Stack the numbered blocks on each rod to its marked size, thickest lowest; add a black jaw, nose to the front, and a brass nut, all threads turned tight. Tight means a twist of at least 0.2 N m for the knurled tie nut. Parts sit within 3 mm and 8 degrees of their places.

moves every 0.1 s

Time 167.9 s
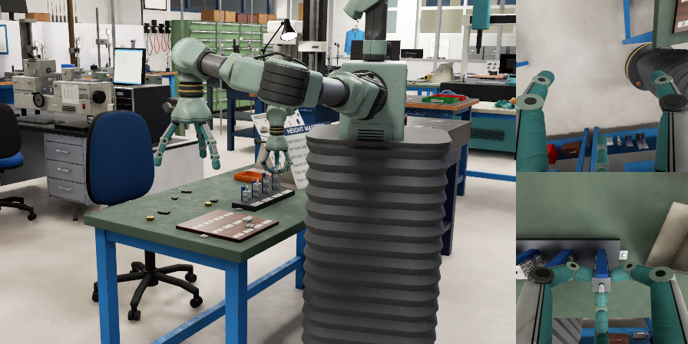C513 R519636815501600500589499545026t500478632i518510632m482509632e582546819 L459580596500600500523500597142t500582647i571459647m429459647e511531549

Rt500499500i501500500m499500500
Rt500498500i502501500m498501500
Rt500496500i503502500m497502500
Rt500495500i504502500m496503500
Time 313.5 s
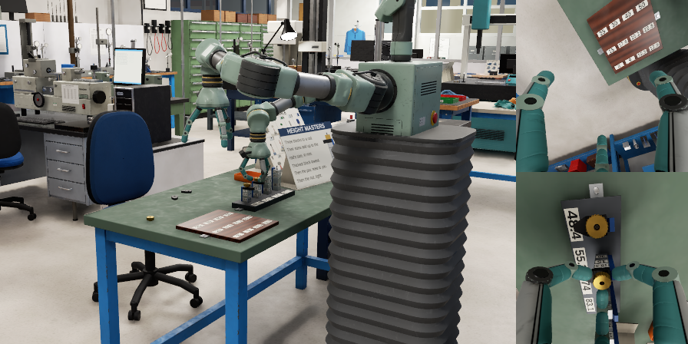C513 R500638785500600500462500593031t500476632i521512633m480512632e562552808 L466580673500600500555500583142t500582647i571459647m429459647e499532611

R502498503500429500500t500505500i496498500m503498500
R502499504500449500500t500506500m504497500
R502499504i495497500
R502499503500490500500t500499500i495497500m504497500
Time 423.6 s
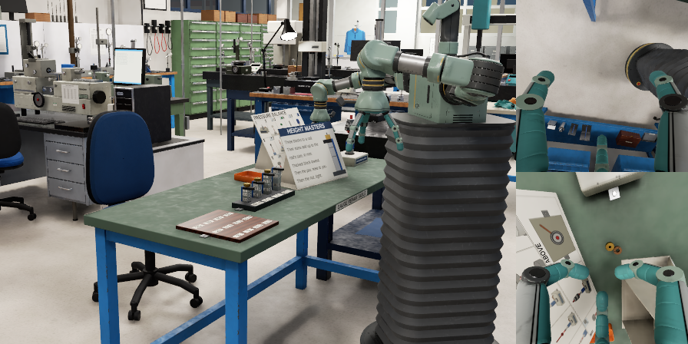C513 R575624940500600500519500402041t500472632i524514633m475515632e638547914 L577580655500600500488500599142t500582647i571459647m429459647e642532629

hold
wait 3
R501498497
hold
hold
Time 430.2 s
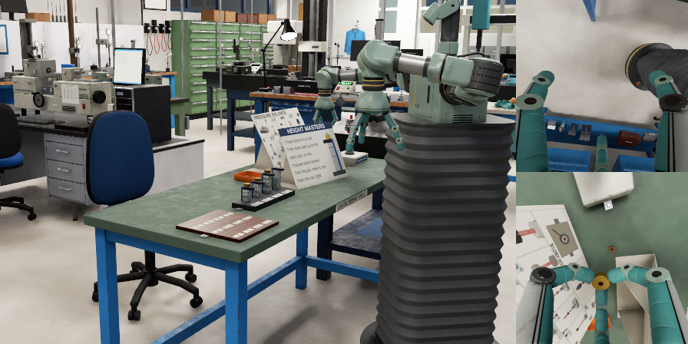C513 R579608941500600500519500402020t500480632i515508632m484508632e645544915 L577580655500600500488500599142t500582647i571459647m429459647e642532629

R499443497500497500500
R498446492500493500500
R495453485500485500500
R491463477500477500500i496497499m505498497
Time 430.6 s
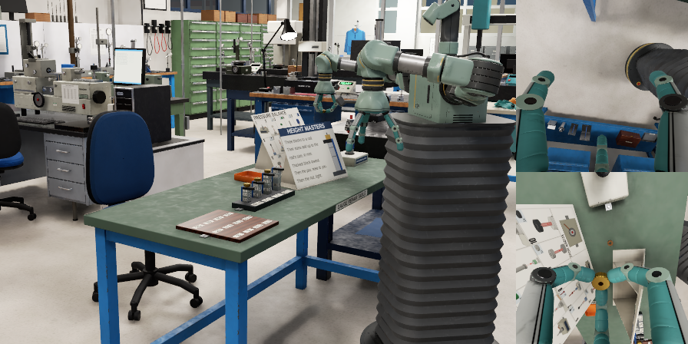C513 R578590939500600500525500403020t500480632i515508632m484508632e644542915 L577580655500600500488500599142t500582647i571459647m429459647e642532629

R487475468500468499500
R483486461500461499500
R481493456500456499500
R479496453499452500500
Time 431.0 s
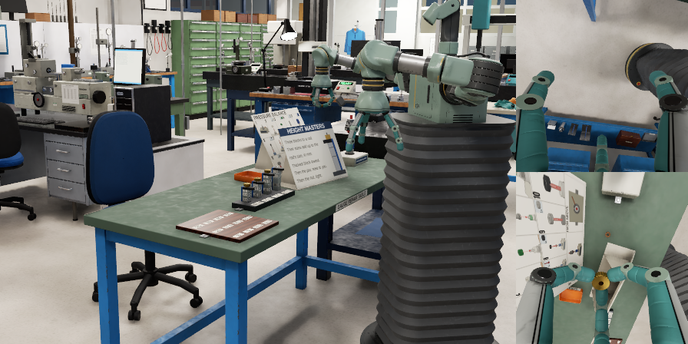C513 R573584928500600501561500420020t500480632i515508634m485508632e640542914 L577580655500600500488500599142t500582647i571459647m429459647e642532629

R479498451499451500500
R479498451499450500500
R479499450500450500500
R479498451500450500500e474502494 Le498500502
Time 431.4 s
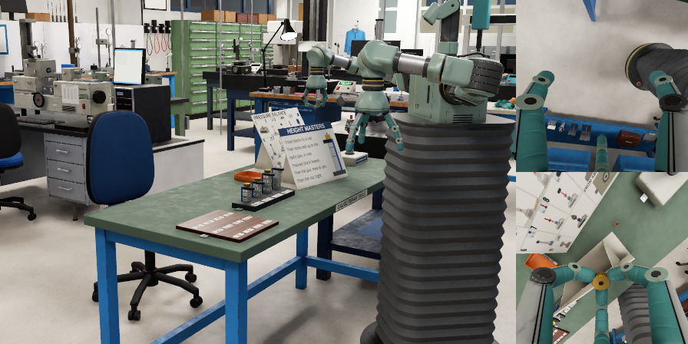C513 R567584915500600500590500457020t500480632i515508634m485508632e634544913 L577580655500600500488500599142t500582647i571459647m429459647e642532629

R479498451500450500500i495497496
R479498451499450500500
R479498451499449500500
R479498451499450500500
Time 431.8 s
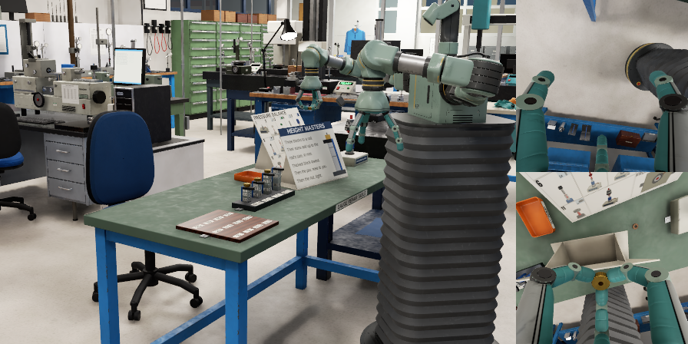C513 R558584897501600500598499519020t500480632i515508633m485508632e625544911 L577580655500600500488500599142t500582647i571459647m429459647e642532629

R479499451500450501500
R479498451500450501500
R479498451500450501500
R479498452500450500500
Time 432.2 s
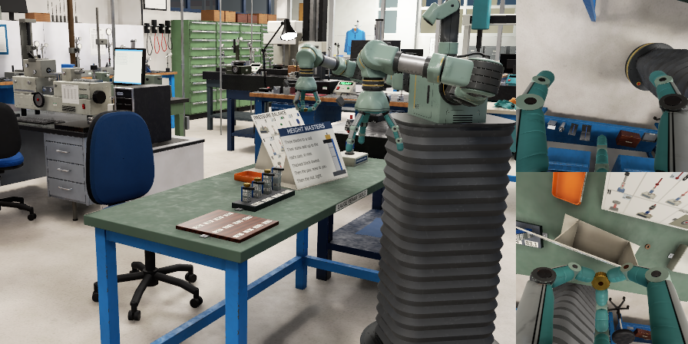C513 R551584882500600500573500568020t500480632i515508633m485508632e615544907 L577580655500600500488500599142t500582647i571459647m429459647e642532629

R479499452500450500500
R479499452499450500500
R479499451499450500500
R478498451499450500500
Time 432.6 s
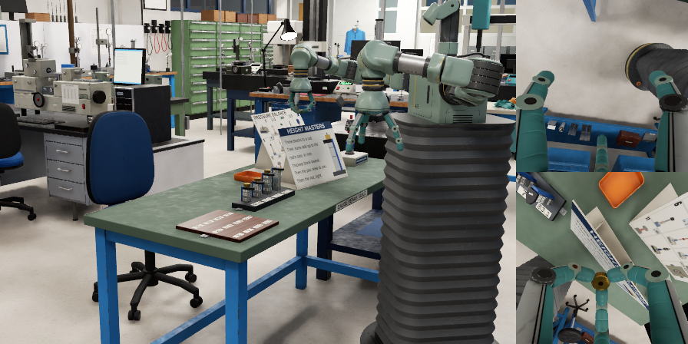C513 R544584866500600500526500596020t500480632i515508633m485508632e604542900 L577580655500600500488500599142t500582647i571459647m429459647e642532629

R478498451500450501500
R479498452500450501500
R479498452500449501500
R479499452500449500500
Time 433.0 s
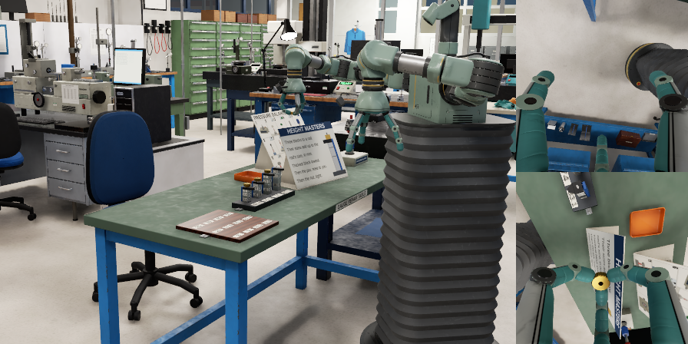C513 R537584853500600500478500598020t500480632i515508633m485508632e593540892 L577580655500600500488500599142t500582647i571459647m429459647e642532629

R479499452500450500500
R479499452500450500500
R479498452499450500500
R479498452499450501500
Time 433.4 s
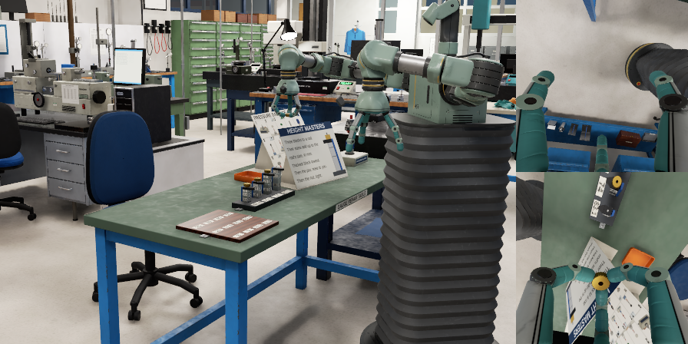C513 R530584837500600500429500571020t500480632i515508633m485508632e583536881 L577580655500600500488500599142t500582647i571459647m429459647e642532629

R480499454499452501500e471495458
R481501457500455501500
R484508462500460501500
R486517468500465500500
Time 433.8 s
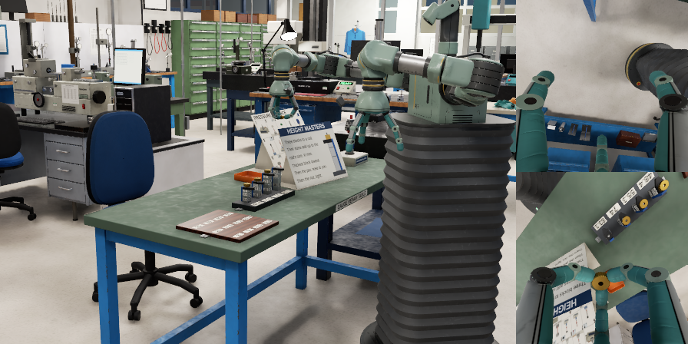C513 R522585821500600500402500521020t500480632i515508633m485508632e575534869 L577580654500600500488500599142t500582647i571459647m429459647e642532629

R490527476500473500500
R493536483500481500500
R497542490
R499544496499495501500
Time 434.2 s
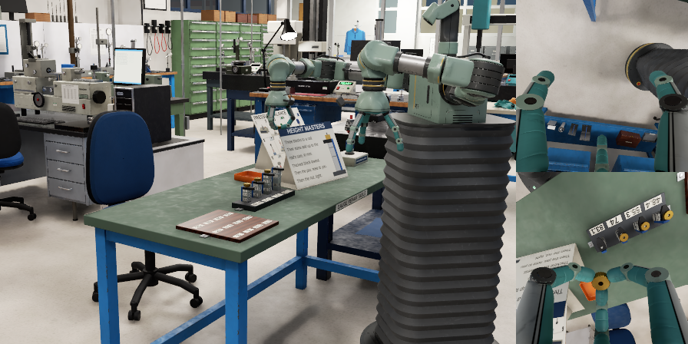C513 R519595814501600500400501495020t500480632i515508633m485508632e571539862 L577580654500600500488500599142t500582647i571459647m429459647e642532629

R500545499i495498498m504497498
R501545501
R501545501
R501545501500500500500e499532494
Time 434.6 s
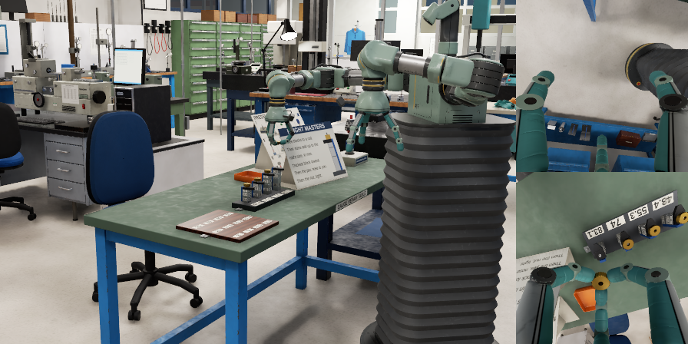C513 R519608814500600499400500494020t500480632i515508633m484508632e571548862 L577580654500600500488500599142t500582647i571459647m429459647e642532629

R502543501
R502539501
R502531501
R501523501
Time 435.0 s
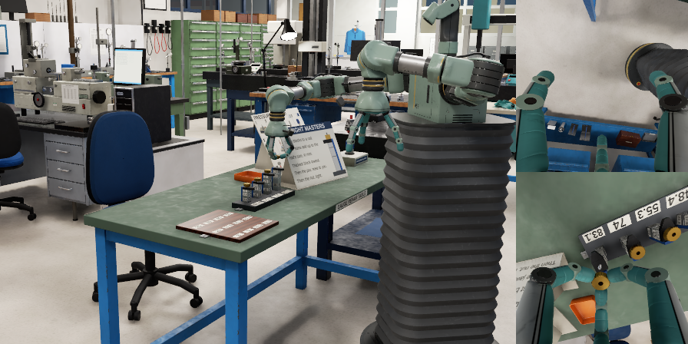C513 R519622814500600500400500494020t500480632i515508633m484508632e571557861 L577580654500600500488500599142t500582647i571459647m429459647e642532629

R501513501
R501506501
hold
hold
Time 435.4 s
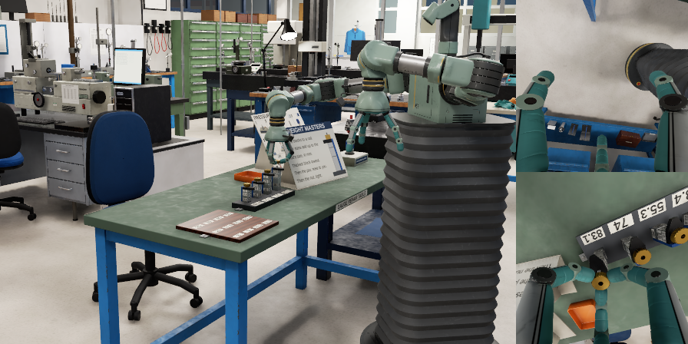C513 R519627814500600500400500494020t500480632i515508633m484508632e571559861 L577580654500600500488500599142t500582647i571459647m429459647e642532629

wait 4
R502499502
hold
hold
hold
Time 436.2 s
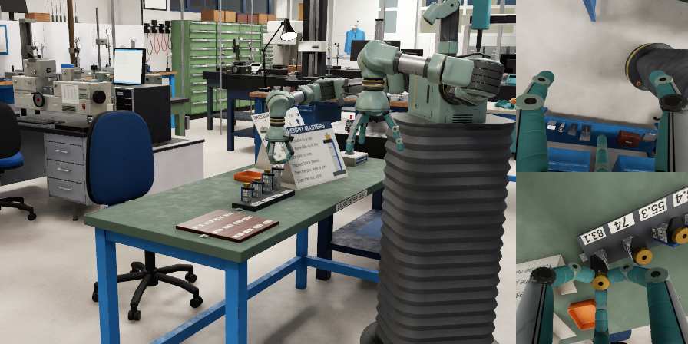C513 R519627814500600500400500494020t500480632i515508633m484508632e571559861 L577580654500600500488500599142t500582647i571459647m429459647e642532629

R501499501
hold
Ri496497497m505499497
R501501501
R502503502
R502505502
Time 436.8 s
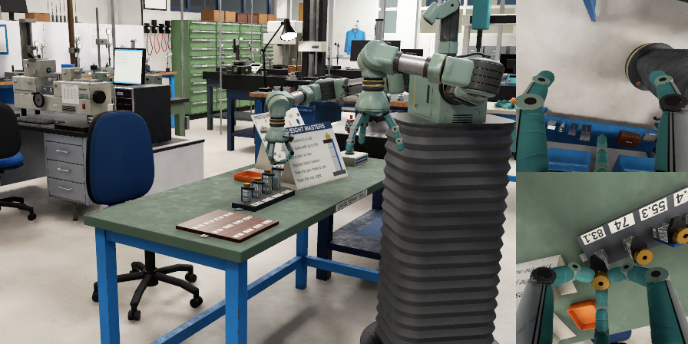C513 R519628814500600500400500494020t500480632i515508633m485509632e571559861 L577580654500600500488500599142t500582647i571459647m429459647e642532629

R501505502
R501505501
R501504501
hold
